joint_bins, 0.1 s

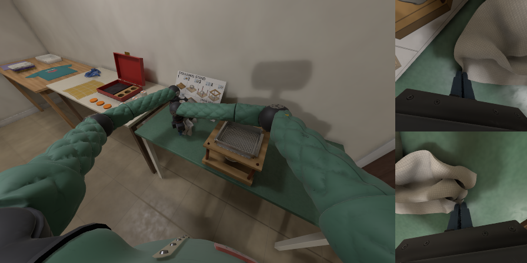R joints 76 4 -98 78 76 -77 135, 762 230 14, 3 1 -100, -85 -53 -3, 4. L joints 64 34 -70 67 69 -86 -47, 951 304 13, -2 0 -100, -97 -23 2, 2. Torso joints 681. Base. Camera 145 16 682, 69 10 -71, 15 -99 0

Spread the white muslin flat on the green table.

128 128 128 128 128 128 128 14 128 128 128 128 128 128 128 0 128 128 128 128
